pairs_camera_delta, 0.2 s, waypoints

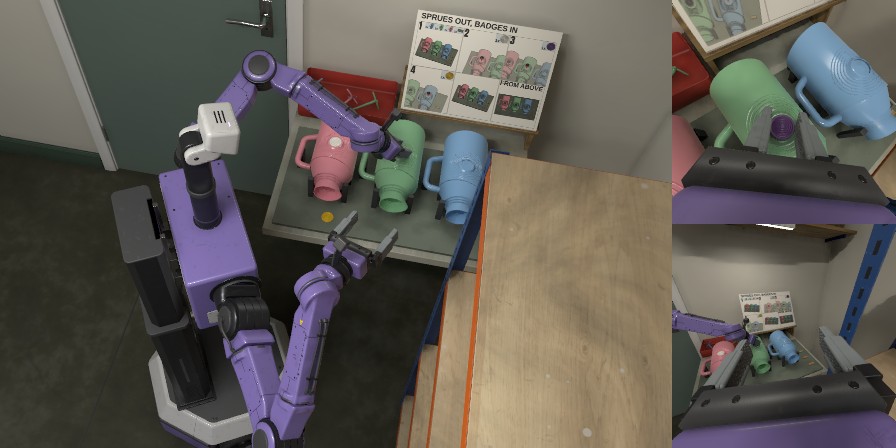R 81 7 1538, 57 -64 52, 81 38 -44, 94. L 193 -219 2053, 55 6 83, 56 71 -43, 34. Base. Camera 1777, 4 -54 -84

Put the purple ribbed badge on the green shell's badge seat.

R: position x=+0 y=+0 z=+0 | L: position x=+0 y=+1 z=+2 grip=+15 | base forward=+0 left=+0 turn_left=+0.0
